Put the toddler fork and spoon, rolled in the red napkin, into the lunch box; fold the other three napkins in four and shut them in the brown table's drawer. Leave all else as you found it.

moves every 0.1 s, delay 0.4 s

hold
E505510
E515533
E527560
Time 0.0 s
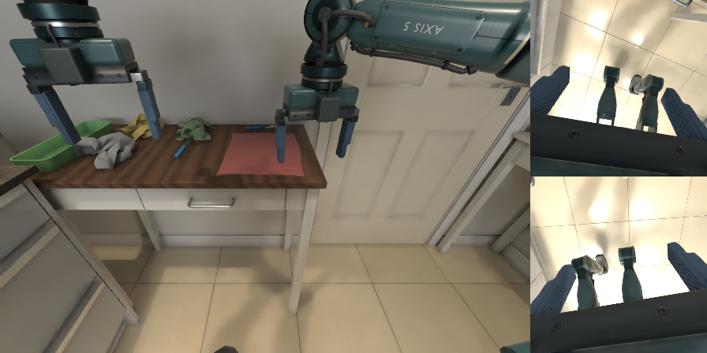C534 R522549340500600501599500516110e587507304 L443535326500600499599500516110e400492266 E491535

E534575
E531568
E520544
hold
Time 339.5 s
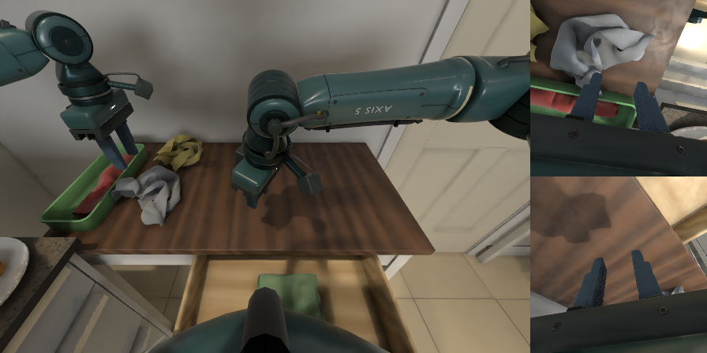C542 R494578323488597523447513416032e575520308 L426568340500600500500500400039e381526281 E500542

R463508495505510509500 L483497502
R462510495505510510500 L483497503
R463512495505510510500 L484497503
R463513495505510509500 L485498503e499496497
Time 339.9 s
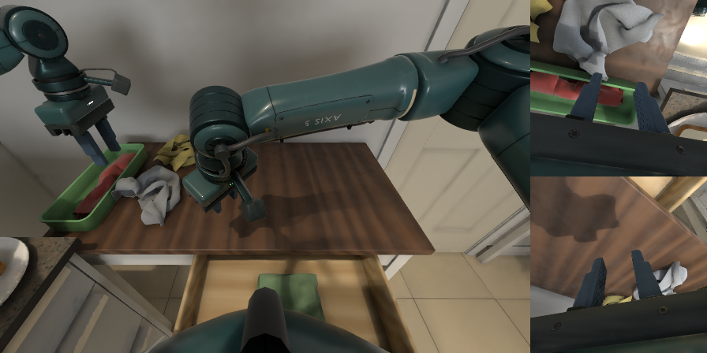C542 R477579320485593532431514429032e560518310 L417567341500600500500500400039e378527277 E500542

R465513496505510509500 L486498502
R468514497505510510497 L487498502
R472514497505509510500 L490498502
R476514499505509509500 L493499501
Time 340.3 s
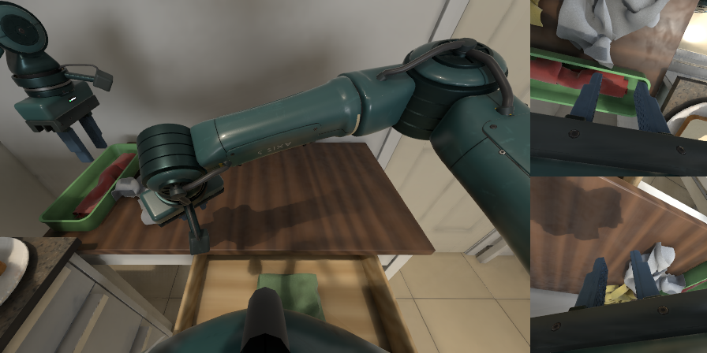C542 R461583318478588542419508441029e546522310 L409565342500600500500500400039e377527276 E500542

R483517505503506505500 L496499501
R490520511
R494520514
R495517512
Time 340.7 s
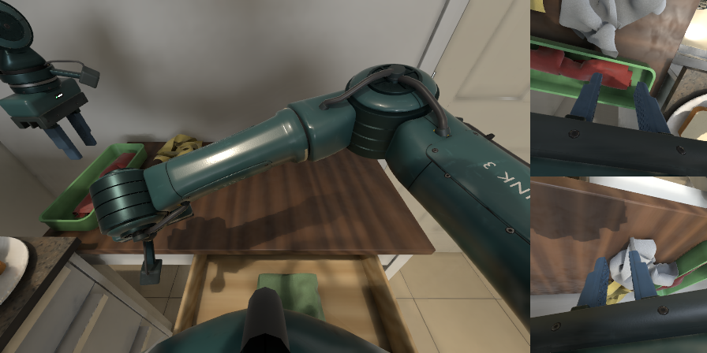C542 R447589317474581552411500455026e532527308 L404564343500600500500500400039e377526274 E500542

R497509507
hold
hold
hold
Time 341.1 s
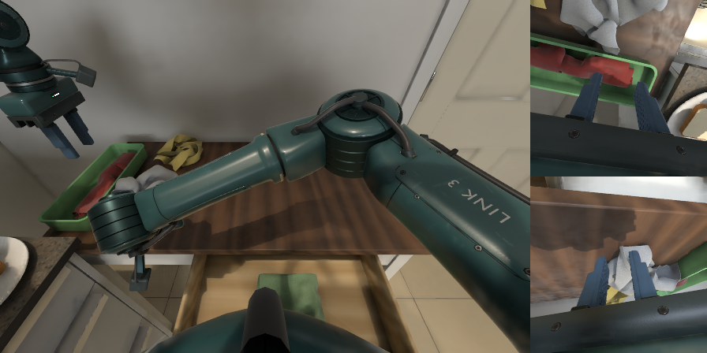C542 R441597321473579555409497460026e526533306 L403564343500600500500500400039e377526274 E500542

R499501501
R498503502
R498504502e498500499
R498504503e498500499
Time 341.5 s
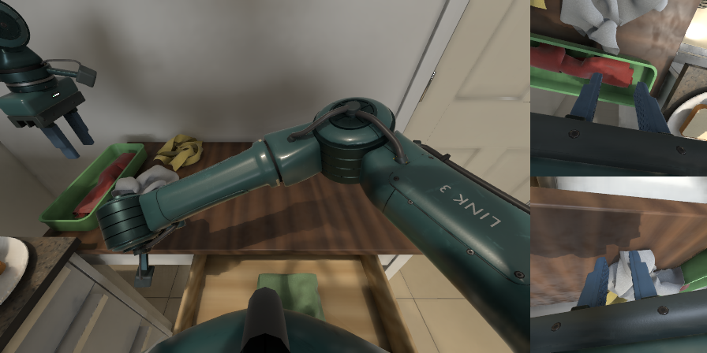C542 R441599322473579555409497459026e526534306 L403564343500600500500500400039e377526274 E500542

R497504503e498502499
R497505502e498503499
R497504502e498502499
R497504503
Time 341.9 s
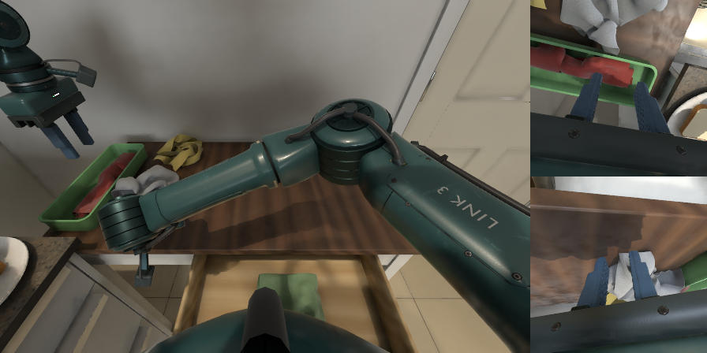C542 R440601323473579555409497459026e525535306 L403564343500600500500500400039e377526274 E500542

R497504503
R498505502e499508500
R498504502e502510501
Re500506500
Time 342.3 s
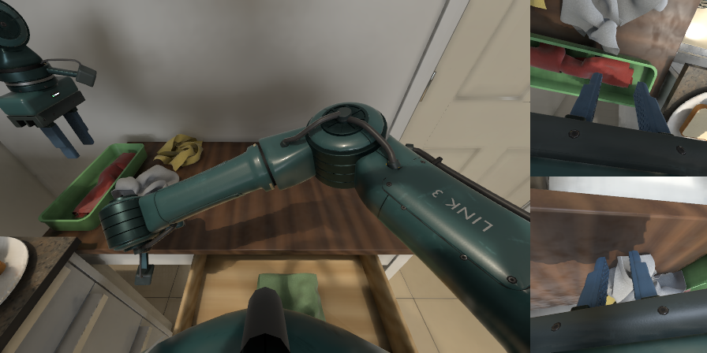C542 R439602324473579555409497459026e524536305 L403564343500600500500500400039e377526274 E500542

hold
hold
R500500500
R500500500500500501493
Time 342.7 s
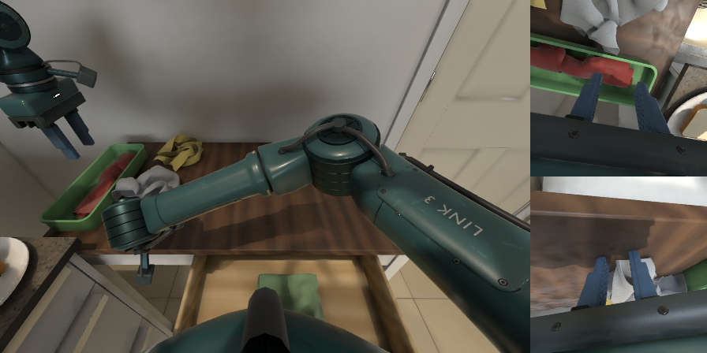C542 R438604325473579555409497459026e524539305 L403564343500600500500500400039e377526274 E500542

hold
R500500501500500500497
hold
R499500500500500500494
hold
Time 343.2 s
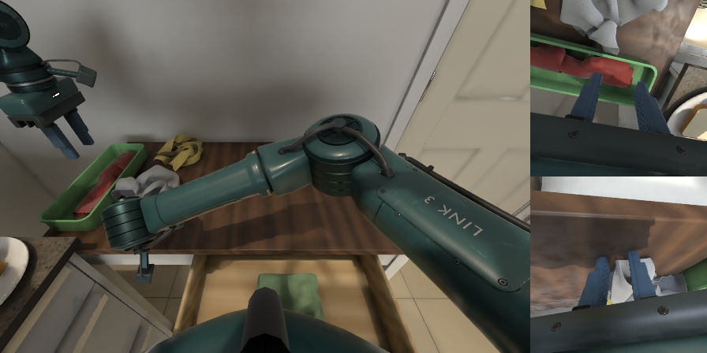C542 R437604325472579555409497459020e524539305 L403564343500600500500500400039e377526274 E500542

R500500501500500500497
R500500501
R500500501500500500497
hold
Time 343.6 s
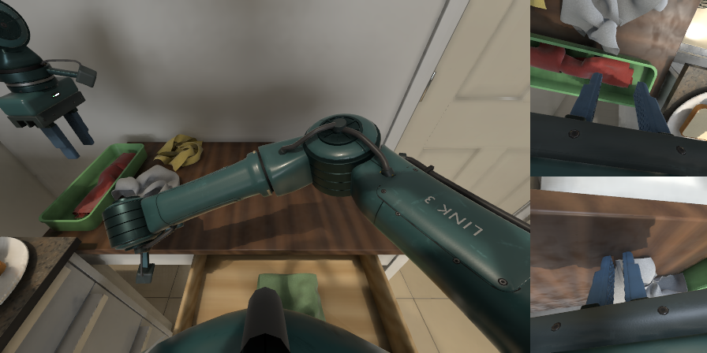C542 R437604326472579555409497459011e524539305 L403564343500600500500500400039e377526274 E500542

hold
hold
hold
R500500500500500500504
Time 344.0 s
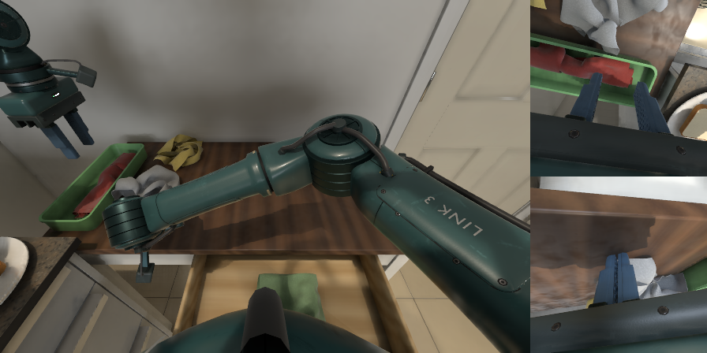C542 R437604326472579555409496459002e524539305 L403564343500600500500500400039e377526274 E500542

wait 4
R502495498
R504490497
R506486496500500499500
R508484497
R512483500497499497500
R517482502494497494500
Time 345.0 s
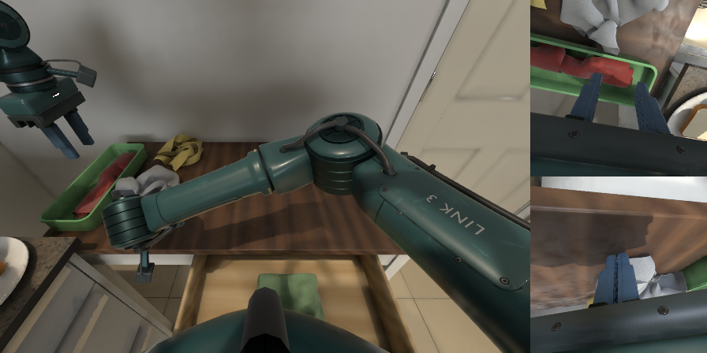C542 R438603325472579555409496459002e524539306 L403564343500600500500500400039e377526274 E500542

R521481504492496493500
R522481505492497492500
R520483505493497492500
R515488503493497493500
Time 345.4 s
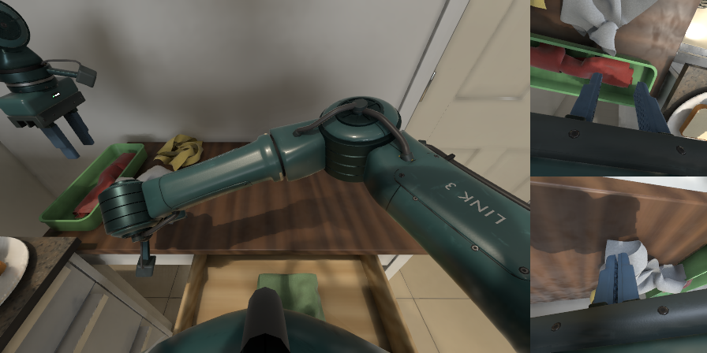C542 R442596325474581552409498458002e528534307 L403564343500600500500500400039e377526274 E500542

R509493502
R503498500499499499500
R500500500
hold
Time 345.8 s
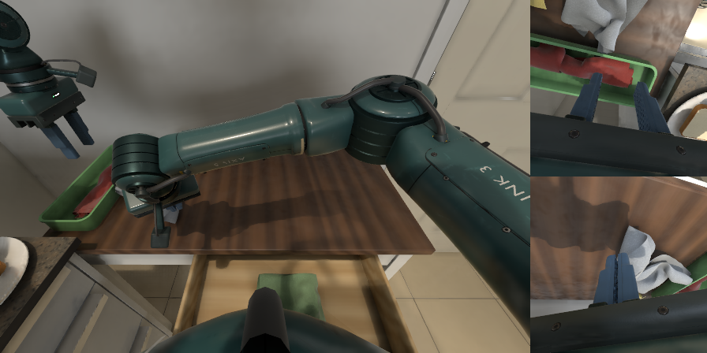C542 R451588327481589542412504453002e535529309 L403564343500600500500500400039e377526274 E500542

hold
hold
R506496502498495496500
R512490504496489493500
R518485507495487493500
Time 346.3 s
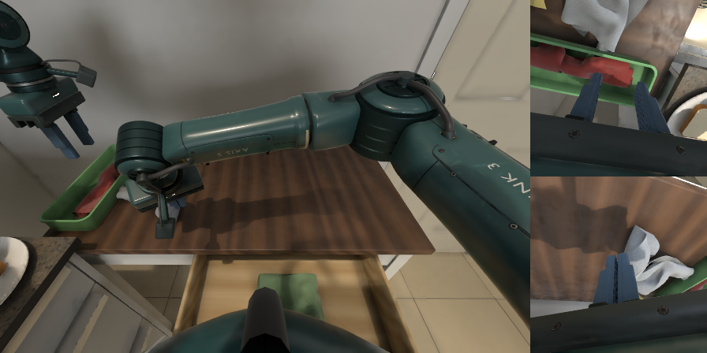C542 R453587327483590539412504452002e537528309 L403564343500600500500500400039e377526274 E500542

R522482509495487492500
R525479510495487492500
R527478511495487492500
R529478511496487493500
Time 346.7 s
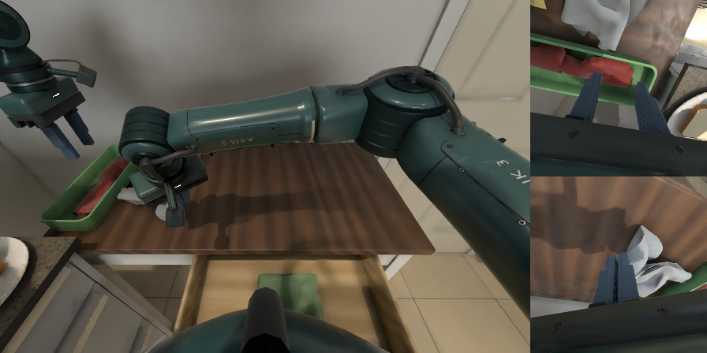C542 R456584328485593534418508443002e539527310 L403564343500600500500500400039e377526274 E500542

R531479512496487492500
R531484511495487492500
R530489510495487493500
R529495508496487495500
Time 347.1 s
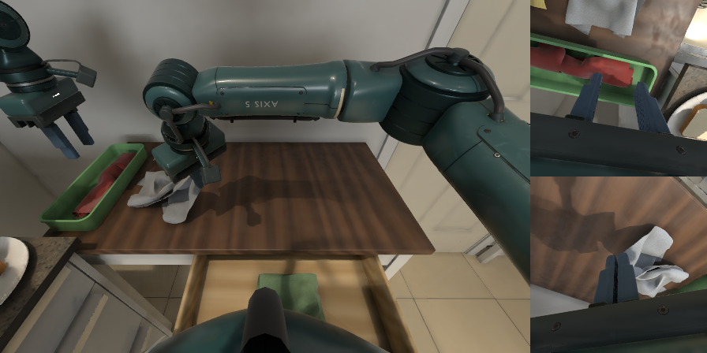C542 R467575332490596525432512427002e546523310 L403564343500600500500500400039e377526274 E500542

R529499506496488497500
R531503505495488497500
R531504506495489498500
R531505506496489498500
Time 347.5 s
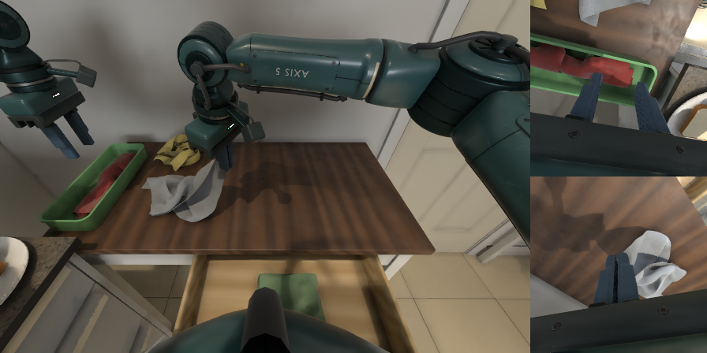C542 R481568337496598517450513415002e555520310 L403564343500600500500500400039e377526274 E500542

R533505505496488498500
R533505505495488498500
R532505505495489498500
R532506504496489498500
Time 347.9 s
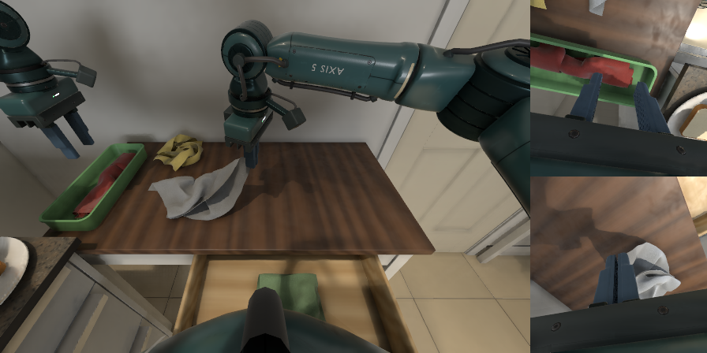C542 R494569340497599510466508406002e565522310 L403564343500600500500500400039e377526274 E500542

R533507502496489498500
R534509502497492498500
R535512502499495499500
R535515501500496500500
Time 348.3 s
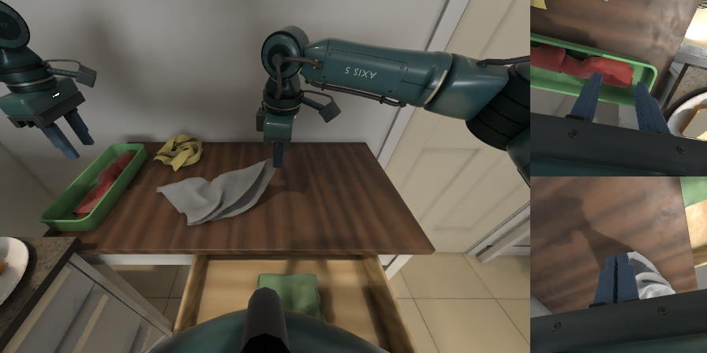C542 R509572342499600503483503401002e576525309 L403564343500600500500500400039e377526274 E500542

R534515501500496500500e527506488
R529513501500496500500e522504489
R522510500500497500500
R512506500
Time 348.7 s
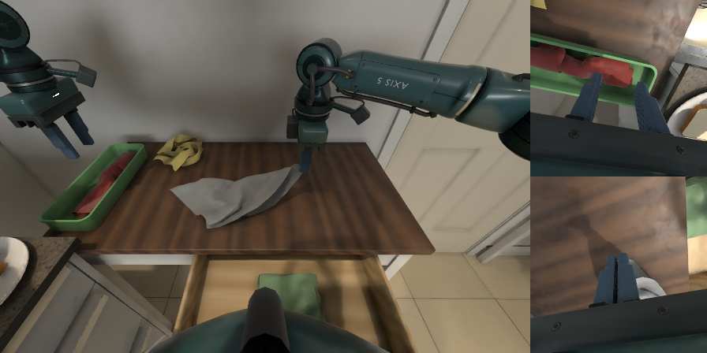C542 R524576343500600500494500400002e587528306 L403564343500600500500500400039e377526274 E500542

hold
hold
hold
hold
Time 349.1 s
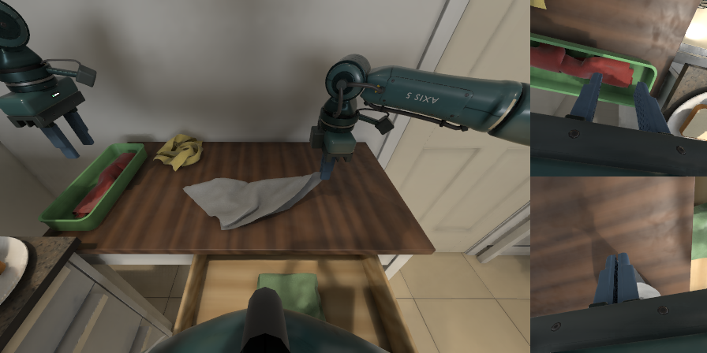C542 R535581343500600500499500400002e597531301 L403564343500600500500500400039e377526274 E500542

R500500500500499500500
R500499500
R496493500500500502500 L502501498500500498500
R492484500501500505500 L506502496500500496496
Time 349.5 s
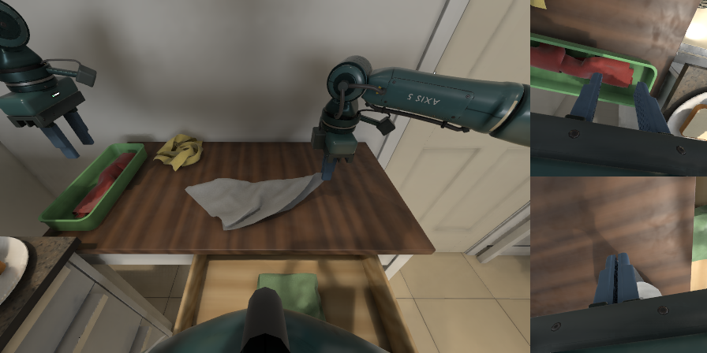C542 R535582343500600500499500400002e597531301 L403564343500600500500500400039e377526274 E500542

R487475500502500506500 L509504494500500494500
R485469500502500506500 L512505493499500494497
R482464500502500506500 L513507493499500494500
R480462499501500506500 L515507492500500494497
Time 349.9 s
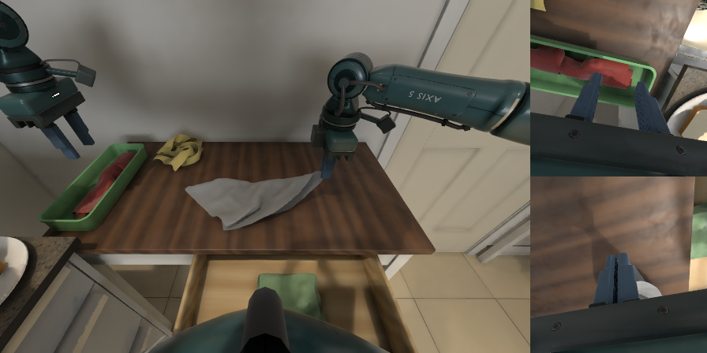C542 R534579343498600500500500400002e597531301 L403564342502600500500500400039e376526274 E500542

R479462499501500506500 L515506491500500494500
R479463499502500506500 L516506491500500494500
R477464499502500506500 L518508491500500493500
R474465498502500508500 L521508491500500492500
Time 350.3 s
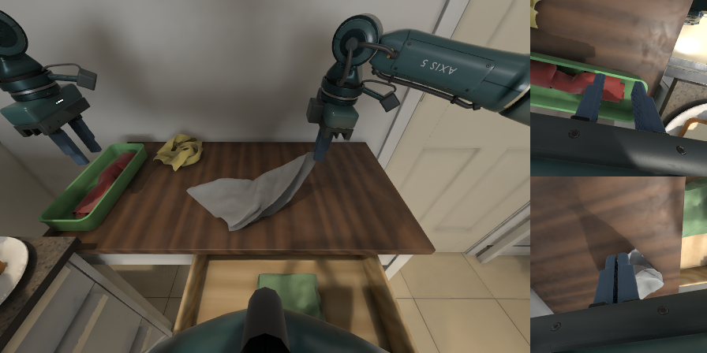C542 R527565343489599503500503400002e596526301 L409567340511599500500500400030e375528272 E500542

R471466497503501509500 L523509491500500491500
R469465496503501509500 L525510491500500491500
R468466496503501509500e484483501 L526509490500500491500
R469468496503501509500 L525508490500500491500
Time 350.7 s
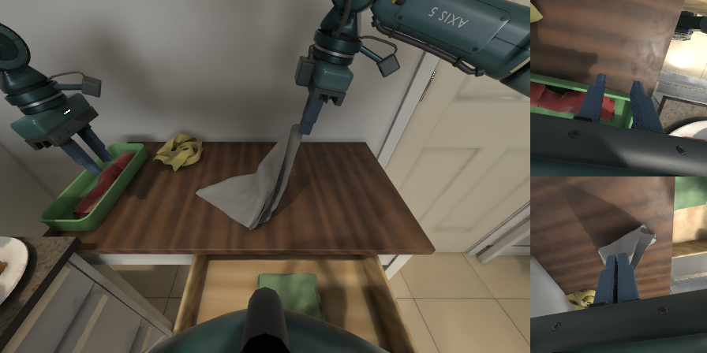C542 R517549342480598506499506400002e590520303 L416570336520598500500500400030e373530269 E500542

R475473497503501508500 L521507492500500491500
R480480498503501508500 L516506494500500492500
R488488499502500506500 L510503497500500494500
hold
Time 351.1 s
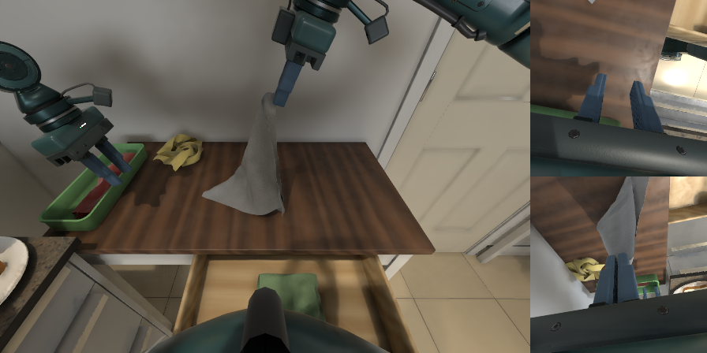C542 R504534340467594510497510401002e584514303 L428574331533594500500500400030e372533267 E500542

R500500500500500501500
hold
R500500500
hold
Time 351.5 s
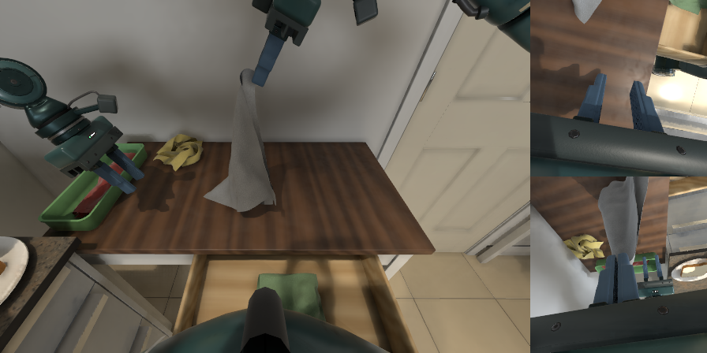C542 R496526339458590513495513401002e580511304 L434576329543590500500500400030e371535265 E500542

hold
hold
hold
hold
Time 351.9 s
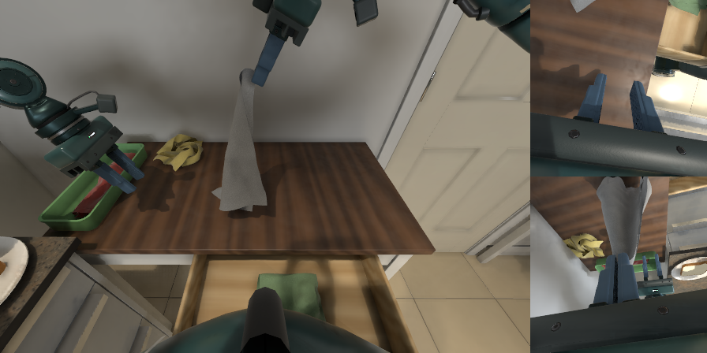C542 R497527339458590513495512401002e581511304 L433576329543590500500500400030e371535265 E500542

hold
hold
hold
hold
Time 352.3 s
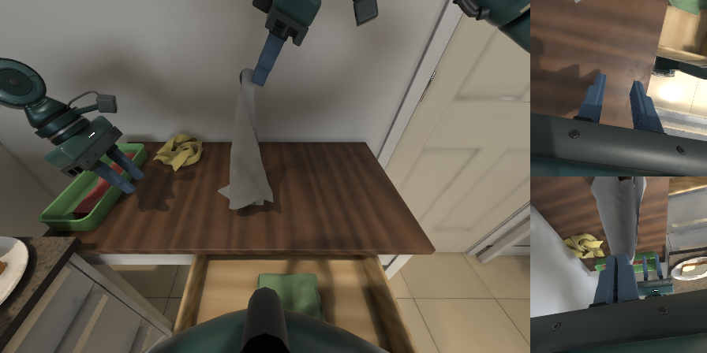C542 R497527339458590513495512401002e581511304 L433576329543590500500500400030e371535265 E500542

hold
hold
hold
hold
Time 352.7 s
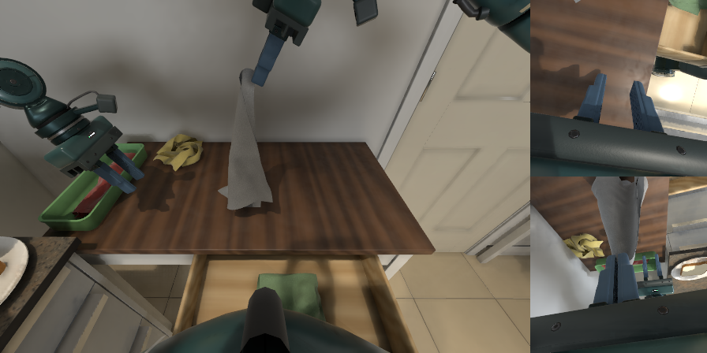C542 R496527339458590513495512401002e581511304 L433576329543590500500500400030e371535265 E500542

hold
hold
hold
hold
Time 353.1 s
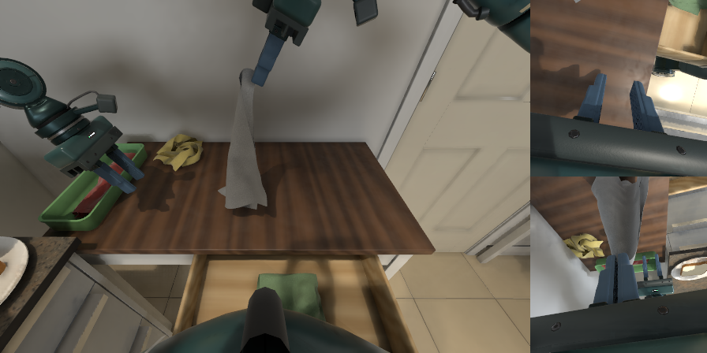C542 R496527339458590513495512401002e581511304 L433576329543590500500500400030e371535265 E500542

hold
hold
hold
R500498500497507500500
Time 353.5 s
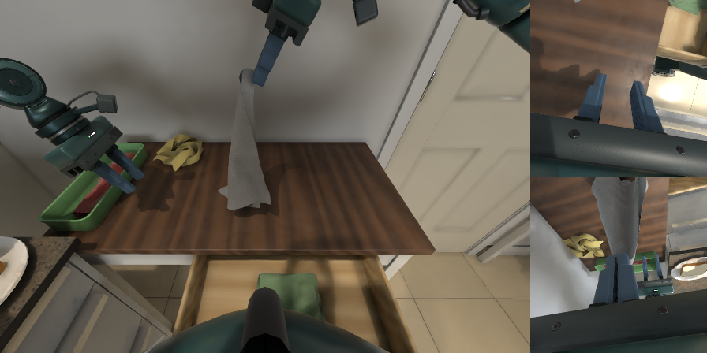C542 R496527339458590513495512401002e581511304 L433576329543590500500500400030e371535265 E500542

R499496501495513500500
R499494501494516500500
R499493501493516500500
R498492500493516500500
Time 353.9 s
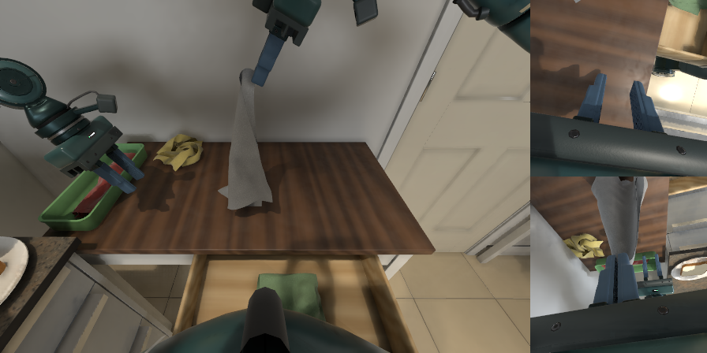C542 R497527339458590513493512401002e581511304 L433576329543590500500500400030e371535265 E500542

R498491500494516500500
R498489501494515500500
R498489501493515500500
R497489501493516500500
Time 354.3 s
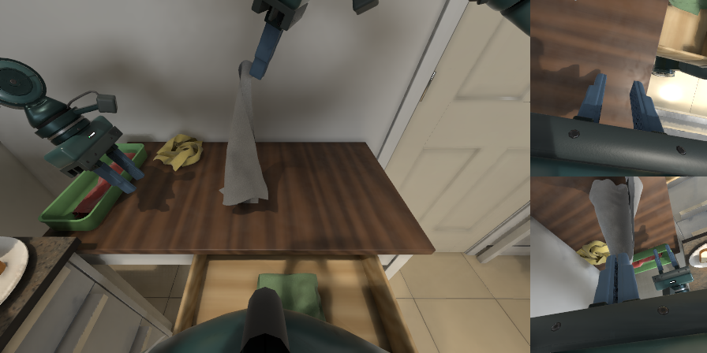C542 R496524340461591514470502405002e578508303 L433576329543590500500500400030e371535265 E500542

R497489501494516500500
R497489501494516500500
R497490501494516501500
R497491501493515501500
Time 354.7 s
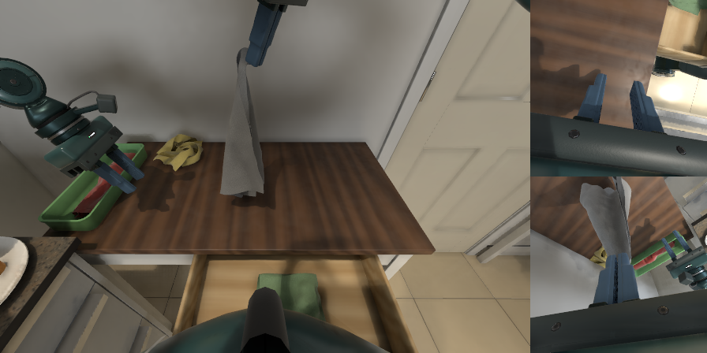C542 R495519340464592513449492415002e574504302 L433576329543590500500500400030e371535265 E500542

R498491501493515500500
R497493501494516500500
R497494501494516500500
R497496501494516500500
